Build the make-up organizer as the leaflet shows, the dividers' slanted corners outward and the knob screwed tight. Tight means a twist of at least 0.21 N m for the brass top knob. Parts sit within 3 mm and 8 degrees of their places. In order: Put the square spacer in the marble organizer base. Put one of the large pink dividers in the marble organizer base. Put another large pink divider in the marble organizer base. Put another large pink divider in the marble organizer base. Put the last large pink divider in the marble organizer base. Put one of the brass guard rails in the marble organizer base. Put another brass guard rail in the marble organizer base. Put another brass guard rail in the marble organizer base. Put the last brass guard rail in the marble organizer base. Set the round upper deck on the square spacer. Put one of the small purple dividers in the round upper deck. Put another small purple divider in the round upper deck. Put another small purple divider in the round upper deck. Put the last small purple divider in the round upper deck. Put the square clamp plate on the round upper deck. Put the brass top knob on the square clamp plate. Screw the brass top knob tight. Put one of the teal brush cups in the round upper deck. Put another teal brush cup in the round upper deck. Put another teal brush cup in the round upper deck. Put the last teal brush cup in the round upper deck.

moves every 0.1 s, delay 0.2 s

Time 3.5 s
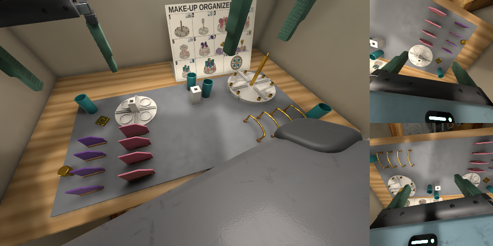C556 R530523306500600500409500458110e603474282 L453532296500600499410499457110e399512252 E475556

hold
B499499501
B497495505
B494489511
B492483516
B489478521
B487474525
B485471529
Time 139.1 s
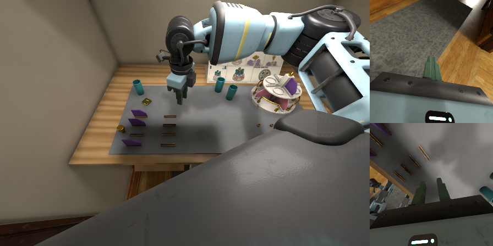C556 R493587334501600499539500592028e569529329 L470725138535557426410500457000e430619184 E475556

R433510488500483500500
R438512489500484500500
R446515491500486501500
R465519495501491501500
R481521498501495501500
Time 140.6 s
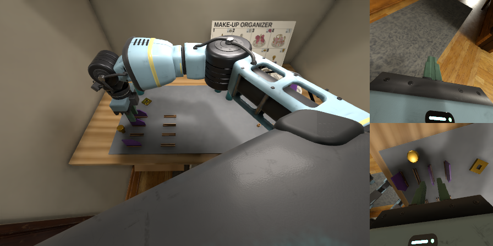C556 R446602326500600500499500600028e523539320 L470725138535557426409500457000e430619184 E475556

R500517500
R500509500
R500504500
hold
R500500500500500500472
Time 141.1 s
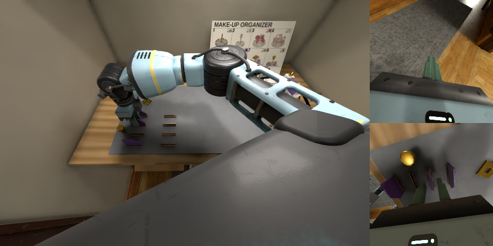C556 R447611326500600500499500600028e523544320 L470725138535557426409500457000e430619184 E475556

hold
hold
hold
hold
hold
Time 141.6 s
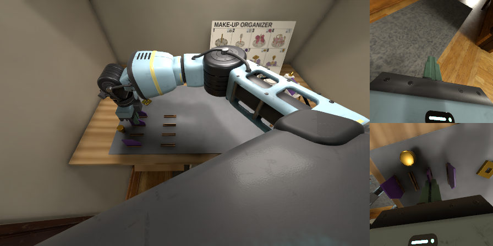C556 R447611326500600500499500600003e523544320 L470725138535557426409500457000e430619184 E475556

R500485500
R501469500500501500500
R505453501500503500500e505470504
R512446502500507500500e512467506
R531456508500517500500
R551475513499528500500
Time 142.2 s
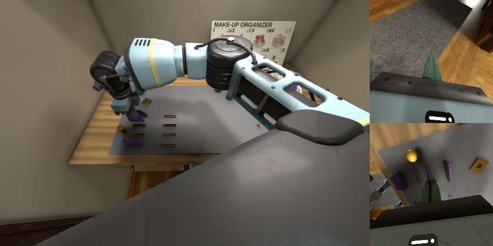C556 R447599326500600500501500600003e524537321 L470725138535557426409500458000e430619184 E475556

R562488517499535500500
R565494518499537499500
R565497517499536499500
R565498517499537500500
R566498517499538500500e563495497
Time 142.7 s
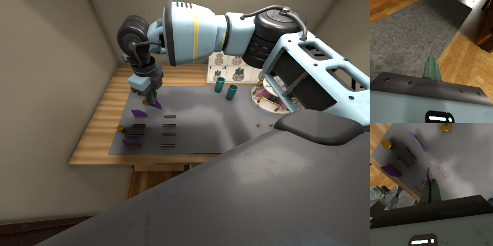C556 R473585333499600500549500587003e550529328 L470725138535557426409500457000e430619184 E475556

R566497518499538499500
R565497518500537499500
R564497517500536499500
R564497517500536500500
R564497517500536500500
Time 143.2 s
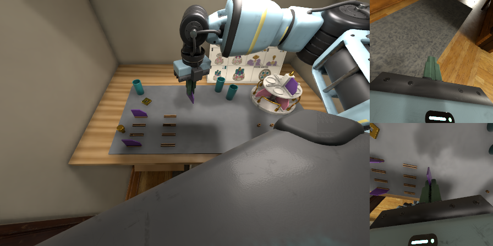C556 R508583342500600500594500535003e584528326 L470725138535557426409500458000e430619184 E475556

R565497517499536500500
R565496517499536500500e541503475
R565496517500537499500e537502473
R563497517500536499500e531504474
R563497517500536500500e527506476
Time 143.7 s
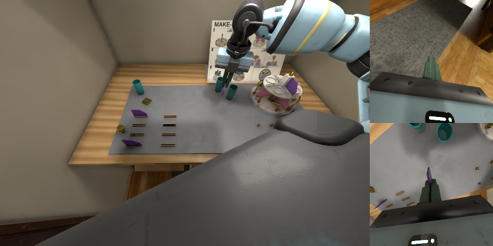C556 R543581352499600500595501468003e610530313 L470725138535557426409500458000e430619184 E475556

R564496518500536500500e524506477
R563496517500536500500e519505480
R563497517500536499500
R557498515500532499500
R550500513500528500500
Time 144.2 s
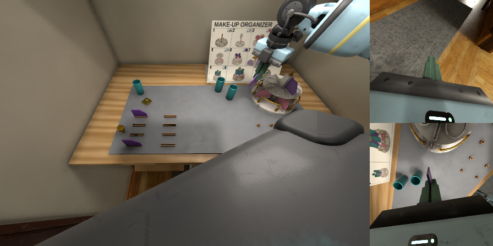C556 R578579361499600500553500415003e625533300 L470725138535557426409500457000e430619184 E475556

R538505510500521500500
R525509507500514499500
R511510504500507499500
R503508502
R500504501
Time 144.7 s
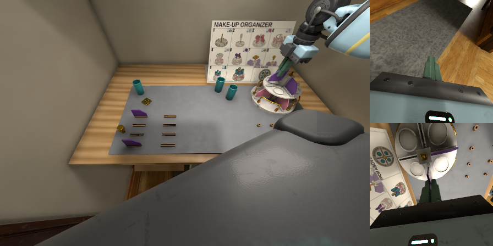C556 R601581367500600500509500400003e629535296 L470725138535557426409500457000e430619184 E475556

R500501500
hold
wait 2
R501501500
R503502500
R504504500
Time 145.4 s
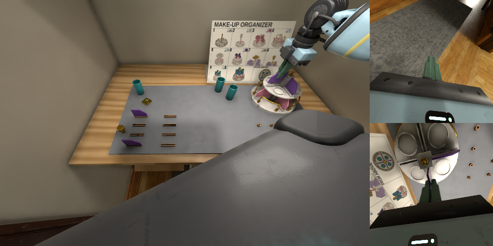C556 R602583368500600500507500400003e629535296 L470725138535557426409500457000e430619184 E475556

R504504500
R504504501
R502505501
R500506500
R500506500
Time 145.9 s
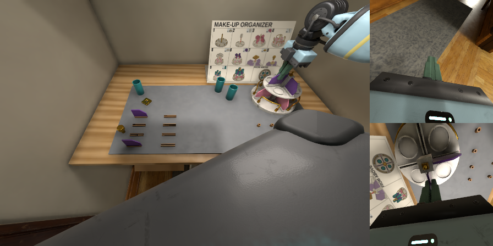C556 R604585368500600500507500400003e629535295 L470725138535557426409500457000e430619184 E475556

R500505500
R500505500
R500505500
hold
hold
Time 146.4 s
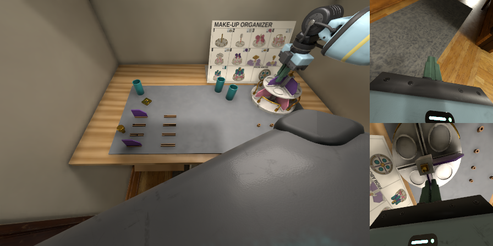C556 R604588368500600500507500400003e629536295 L470725138535557426409500457000e430619184 E475556

R501501500499500500511
hold
hold
hold
R499499500
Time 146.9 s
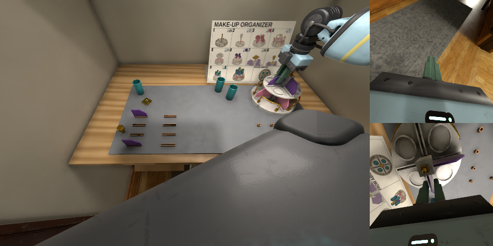C556 R604588368501600499507499400014e629536295 L470725138535557426409500457000e430619184 E475556

R499487500
R497473500500498500500
R482467496500489500500
R461470493501478500514
R445484490501470500500e490492512
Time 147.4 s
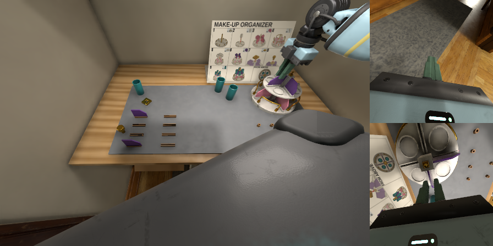C556 R603581368500600499510499401014e629535296 L470725138535557426409500458000e430619184 E475556

R437499488500465499500e486492516 Le498501500
R433508487499463500500e482493520
R433510487500462500500
R432509488500462500500
R432509488500462500500
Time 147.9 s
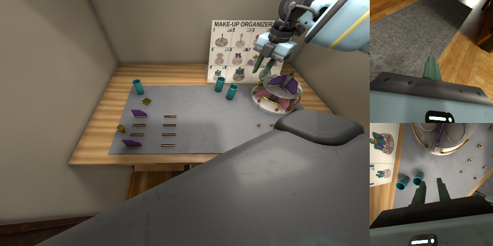C556 R571577362501600500565499424028e623531303 L470724138535557426409500457000e430619184 E475556

R433509488500463501500
R432509487500462501500e461494527
R432509487500462500500
R433508487500463500500
R433509487499463501500
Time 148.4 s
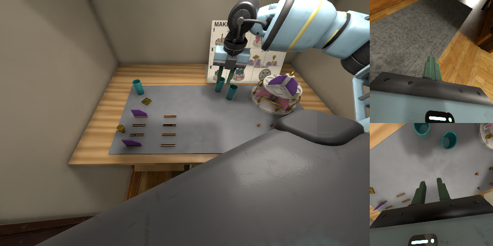C556 R535582355501600501599499486028e605529317 L470724138535557426410500457000e429619184 E475556

R432509488500462501500e446500518
R433509488500463501500e444499514
R433509487500463500500
R433509487500462500500
R433508488501462501500
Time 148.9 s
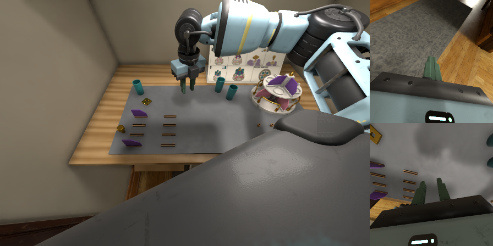C556 R498587348500600500584500554028e576529328 L470725138535557426410500457000e430619184 E475556

R433509488500462501500
R434509488500463500500
R437510488501465500500
R443511490501469501500
R460516494500478501500
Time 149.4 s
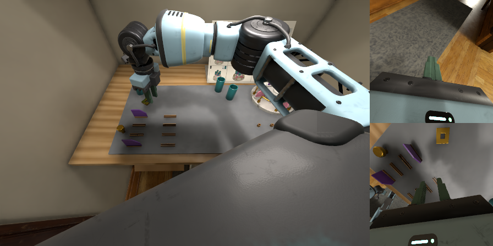C556 R462592341501600499529500596028e541533327 L470725138535557426409500457000e430619184 E475556

R477521497500487501500
R491519500501494501500
R498512501
R500506501
R500502501500500500500
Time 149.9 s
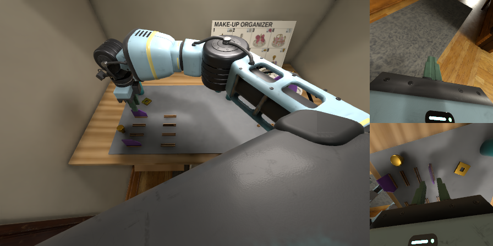C556 R446601338500600500499500600028e521539319 L470725138535557426409500457000e430619184 E475556

hold
hold
hold
R500510501
R499521501500501500500
R499524501
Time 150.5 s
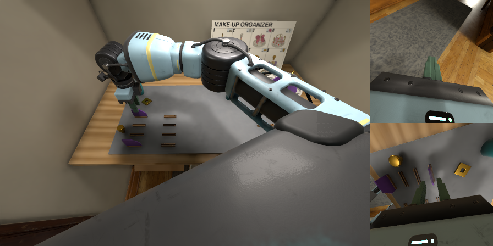C556 R446602338500600500499500600028e521540319 L470725138535557426409500457000e430619184 E475556

R500518500
R500510500
hold
R500500500
R500500500500500500472
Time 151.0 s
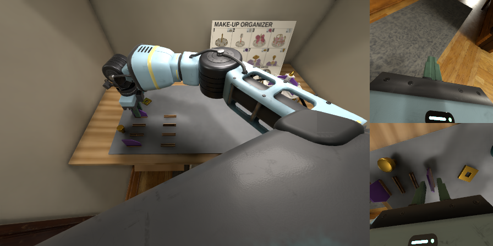C556 R446611338500600500500500600028e520545318 L470725138535557426409500458000e430619184 E475556

hold
hold
hold
hold
hold
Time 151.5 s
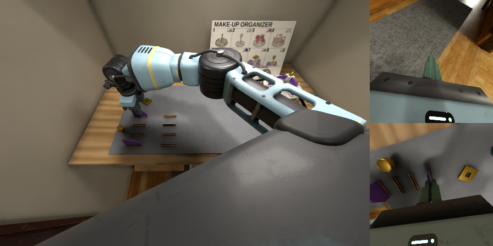C556 R446611338500600500500500600004e520545318 L470725138535557426409500457000e430619184 E475556

R500484500
R501466500
R506449501
R515443502
R535451506500499500500
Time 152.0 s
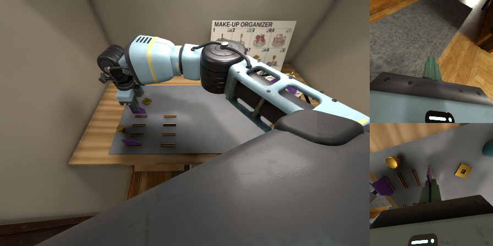C556 R447601338500600500499500600003e521541319 L470725138535557426409500458000e430619184 E475556

R554468509e556478520
R565479511
R568483511499499499500
R567485511
R567486512
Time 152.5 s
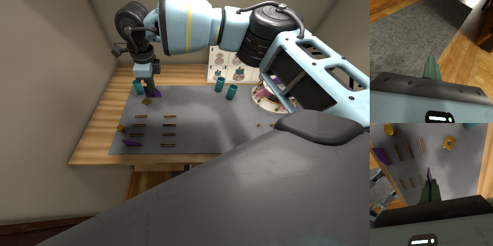C556 R471581342499600501499499600003e543528327 L470724138535557426409500458000e429619184 E475556

R568486511
R568486511500499500500
R568485512e559496487
R569485512e556496483
R568486511499499499500e551499480
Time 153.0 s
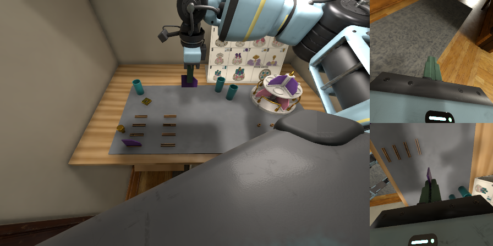C556 R507573349499600501497499600003e578526327 L470724138535557426409500458000e429619184 E475556

R568486511
R568485512
R568485512500499500500
R567486512
R567485511
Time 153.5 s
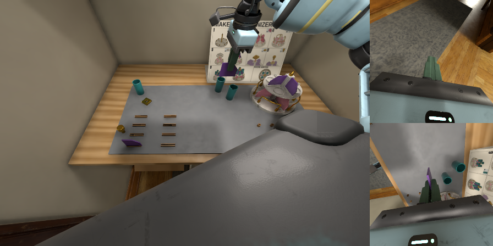C556 R544565355499600500496500600003e606526316 L470725138535557426409500458000e430619184 E475556

R566485511500499499500
R566485512
R567485512e517500481
R567485512
R567485512
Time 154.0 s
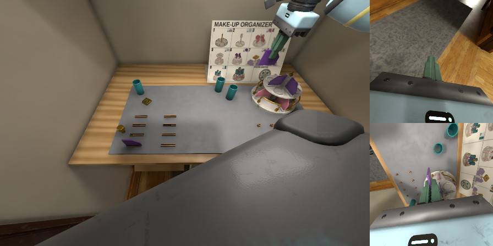C556 R580556361499600500494500600003e621529304 L470725138535557426409500458000e430619184 E475556

R566486512501499499500e505496493
R566487512e502489495
R565491512500499499500e498488499
R552515510e501499498
R534541507e507511493
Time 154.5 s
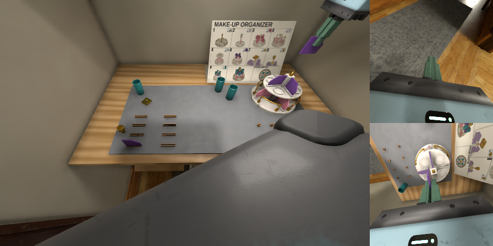C556 R616549368499600500493500600003e626527298 L470724138535557426409500457000e430619184 E475556

R518558505501500499500
R506561502
R500551500
R499538500
R499524501
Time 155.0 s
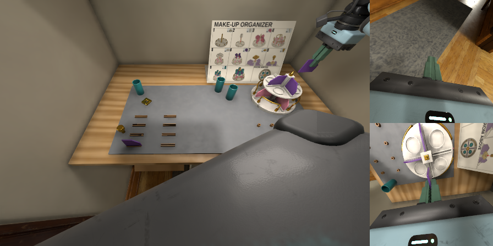C556 R629573370500600500492500600003e629532295 L470725138535557426409500457000e430619184 E475556

R500514501
R500506500
hold
hold
hold
